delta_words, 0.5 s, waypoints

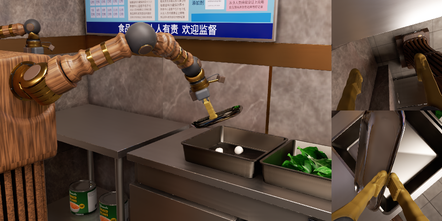R 176 358 1387, 41 90 13, -4 15 -99, 1. L -599 250 1744, 0 100 0, 79 0 -62, 100. Camera 536, 0 24 97, 100 0 0

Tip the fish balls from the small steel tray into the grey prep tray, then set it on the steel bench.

R left 110 down 22 away 91 tipaway 15 ccw 5 tipleft 9 close 1 L right 0 tipaway 0
